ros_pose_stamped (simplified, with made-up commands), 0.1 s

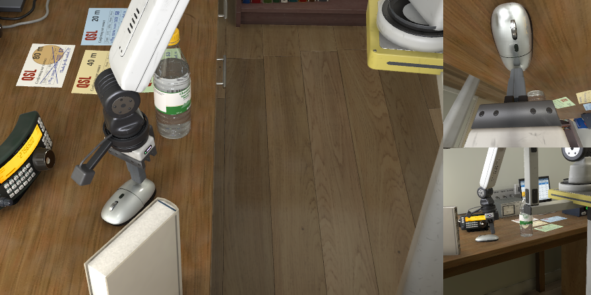R 532 156 44, -7 -11 -99, 90 -43 -1, 0. Camera 299 978 907, 8 -72 -69, -99 -13 1
pose: {position: {x: 0.5318, y: 0.1560, z: 0.0435}, orientation: {x: 0.844, y: 0.533, z: -0.059, w: 0.029}}
gripper: {position: 0.0000}

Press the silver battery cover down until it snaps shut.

pose: {position: {x: 0.5318, y: 0.1560, z: 0.0415}, orientation: {x: 0.844, y: 0.533, z: -0.060, w: 0.029}}
